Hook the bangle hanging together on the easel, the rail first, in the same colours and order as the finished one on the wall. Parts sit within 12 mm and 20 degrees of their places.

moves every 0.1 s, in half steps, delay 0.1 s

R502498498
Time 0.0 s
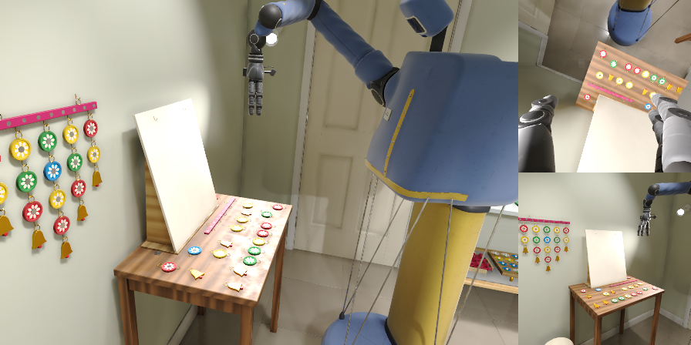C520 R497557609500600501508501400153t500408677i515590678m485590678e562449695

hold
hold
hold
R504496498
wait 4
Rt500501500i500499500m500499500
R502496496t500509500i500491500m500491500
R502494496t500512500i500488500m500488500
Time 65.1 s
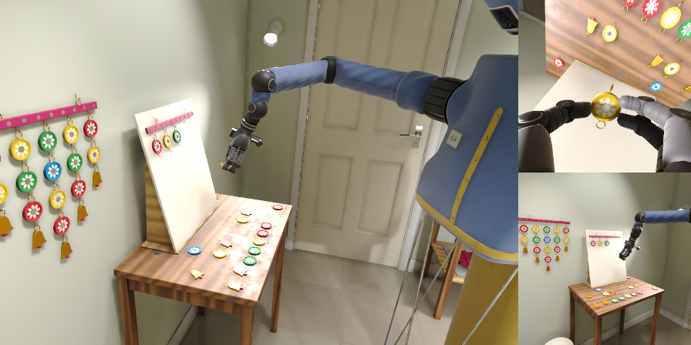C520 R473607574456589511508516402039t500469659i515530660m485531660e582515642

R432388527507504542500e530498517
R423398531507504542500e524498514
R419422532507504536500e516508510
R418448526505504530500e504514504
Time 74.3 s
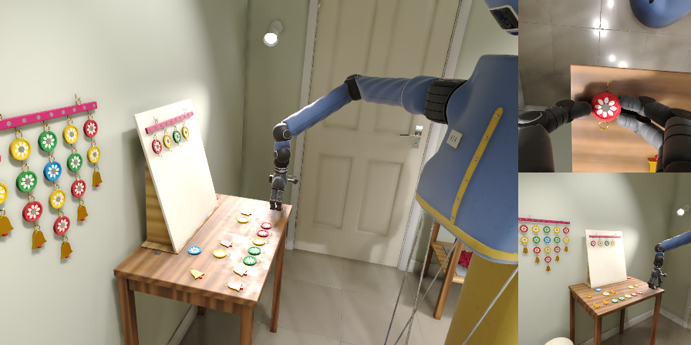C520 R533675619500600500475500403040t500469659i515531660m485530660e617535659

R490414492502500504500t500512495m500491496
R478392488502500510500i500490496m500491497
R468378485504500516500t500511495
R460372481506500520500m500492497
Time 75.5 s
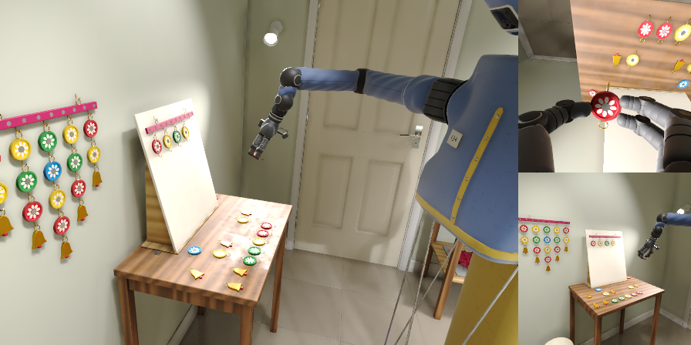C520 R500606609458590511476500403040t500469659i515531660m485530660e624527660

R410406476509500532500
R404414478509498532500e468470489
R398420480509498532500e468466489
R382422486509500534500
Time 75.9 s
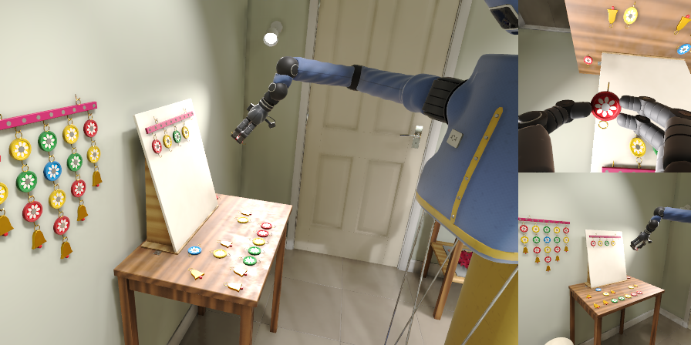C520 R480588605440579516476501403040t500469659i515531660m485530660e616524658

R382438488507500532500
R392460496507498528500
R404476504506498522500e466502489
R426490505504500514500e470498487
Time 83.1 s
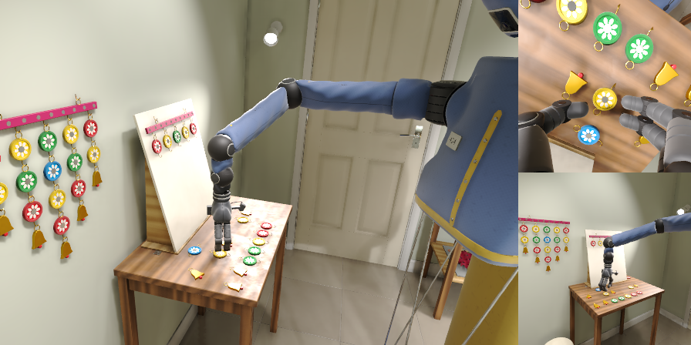C520 R474666518500600500519500402047t500465658i515534660m485534660e535539596

R500528498
R500534498500502500500
R500530500
R502524498
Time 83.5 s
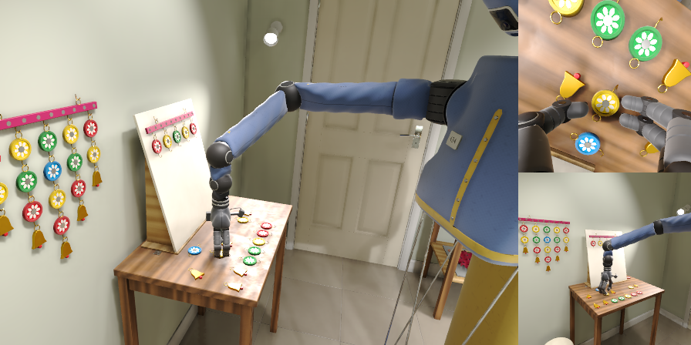C520 R474673518501600500517500401047t500465658i515534660m485534660e534541594

R502514498500500502500
R502508498
hold
hold
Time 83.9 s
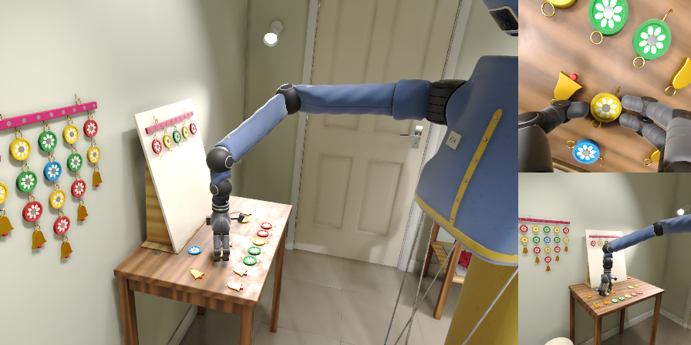C520 R473677518500600500517500401047t500465658i515534660m485534660e534544593

Rt500503500i500496500m500496500
Rt500504500i500495500
Ri500495500m500495500
Ri500500499m500499500
Rt500506498i500496498m500496498
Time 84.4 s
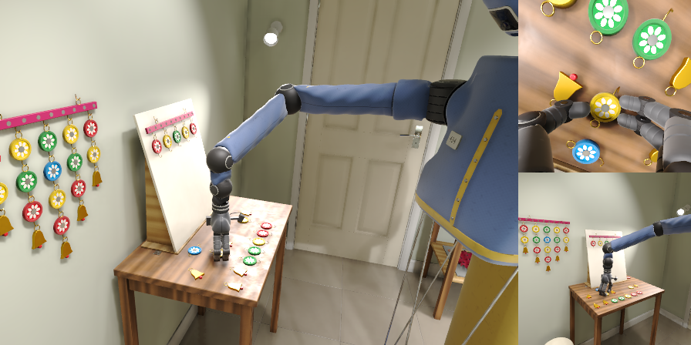C520 R473677518500600500517500401042t500467659i515531660m485531661e534544593

Rt500512496i500492497m500492497
Rt500512495i500491497m500491496
Rt500512496i500490497m500490497
Rt500512495i500489496m500490496
Rt500513495m500489496
hold
R502496498t500512495
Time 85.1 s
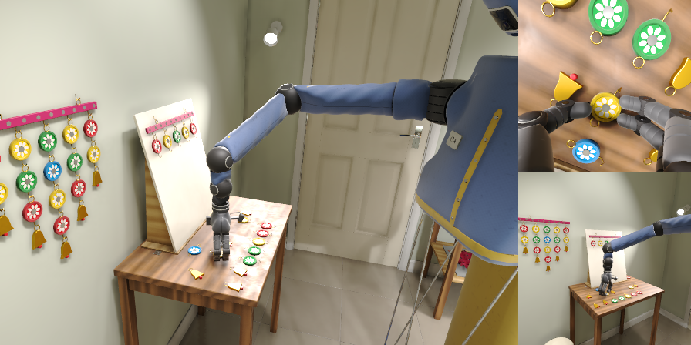C520 R473676518500600500517500401039t500469658i515531660m485530660e534544593

R502486498m500490496
R502470500
R500442500500500504500i500490497
R496416502502498508500e506456518
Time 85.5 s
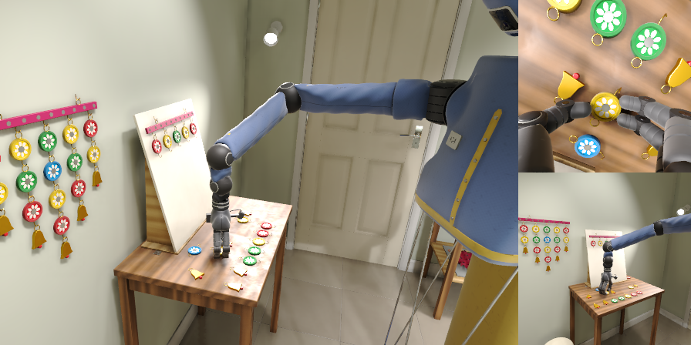C520 R473673518500600500517500401039t500469659i515531660m485530660e534543594

R488390504504498516500t500511495e508440522
R484376506508498524500e514432526
R476368508509496532500i500491497m500491497e519430528
R470370511511494536500m500492497e521436528
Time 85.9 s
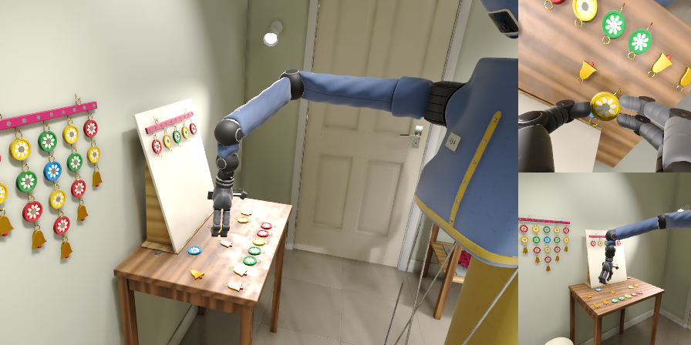C520 R470649519485599504518506402039t500469659i515531660m485530660e537530600

R464374513513494538500e520442524
R458374515513496540500e518444518
R452378517513496542500t500510496e518448516
R444380517515496544500e518454516
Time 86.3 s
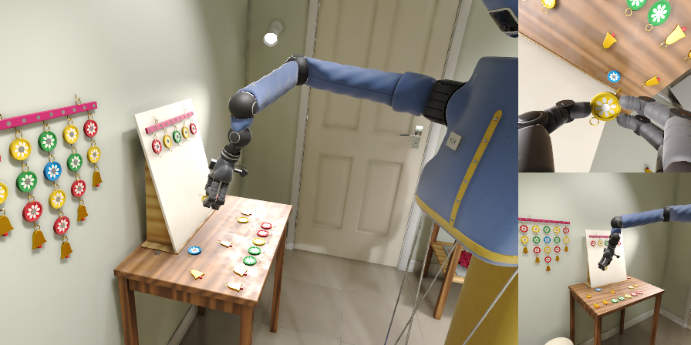C520 R460622523457590511518520404039t500469659i515531660m485530660e542516605

R434390521515496544500e514468512
R426402521515496544500e512482512
R422426521513496540500e508494510
R422450521513496532500e504502506
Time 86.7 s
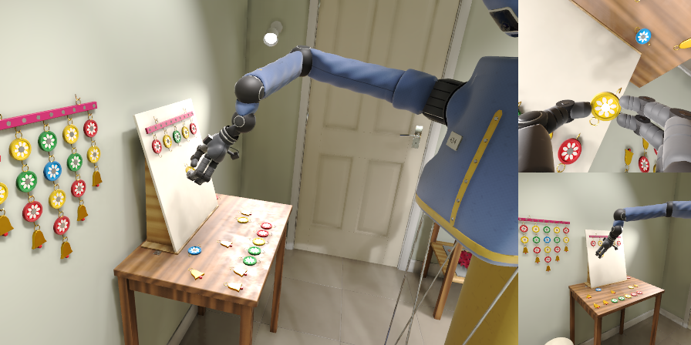C520 R445599528432571517513535407039t500469659i515531660m485530660e545507607

R436476517508498522500
R452492511504498514500
R470500507
R484502502
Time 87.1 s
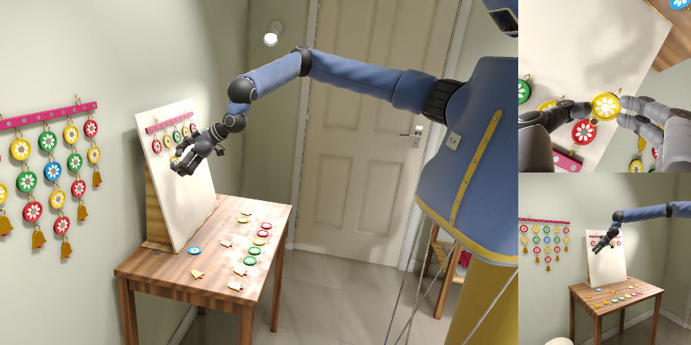C520 R432594532423561520509541409039t500469659i515531660m485530660e545508608

R494500498
R498498498
hold
hold
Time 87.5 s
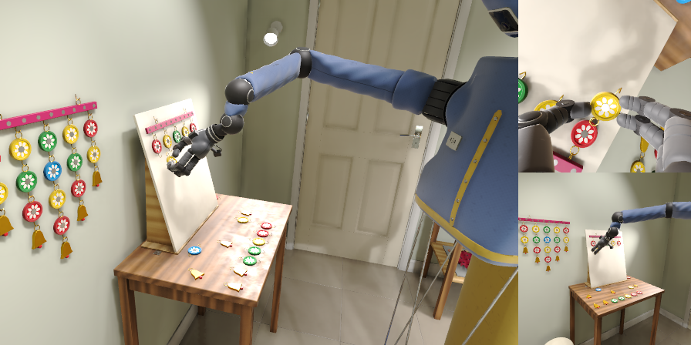C520 R430595532423560520509541409039t500469659i515531660m485530660e545509608

hold
R496498496502498502500
R488500496504498504500
R484502498504498504500
R486502500
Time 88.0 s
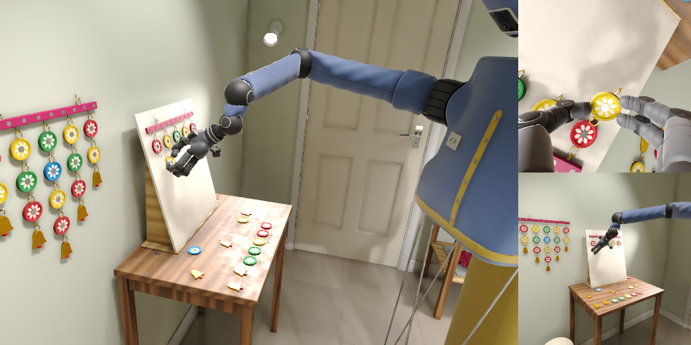C520 R428595532422559520510543410039t500469659i515531660m485530660e545509608

R488500502
R492500502500500502500
R496500500502500504500
R498504500502500508500
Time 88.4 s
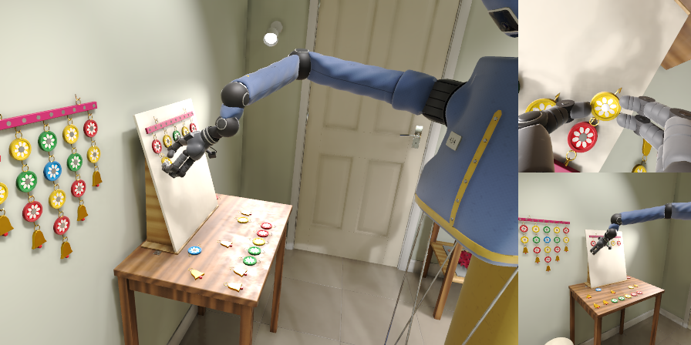C520 R425596533421558520510544411039t500469659i515531660m485530660e544511607

R496506498502500514500e500512504
R496506498504500520500
R498506498506498522500
R500508498506500522500
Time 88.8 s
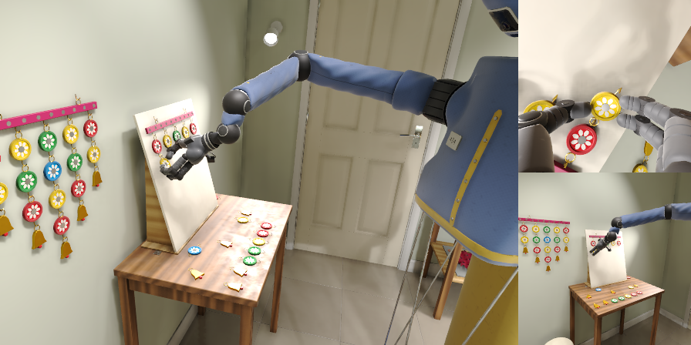C520 R424598533416550521505547412039t500469659i515531660m485530660e544512607

R500508500504500520500
R502506496502500516500
R504502498
hold
